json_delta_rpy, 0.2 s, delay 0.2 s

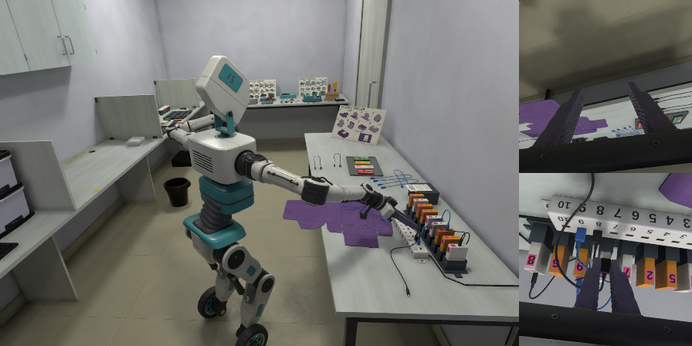R 484 -722 106, 57 -58 -58, 71 70 0, 15. L 428 330 212, 33 -47 -82, 82 58 0, 70. Base. Camera -683 -1161 860, 58 71 -40, 76 -65 -6

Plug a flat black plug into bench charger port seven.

{"right": {"grip": 0.00}}
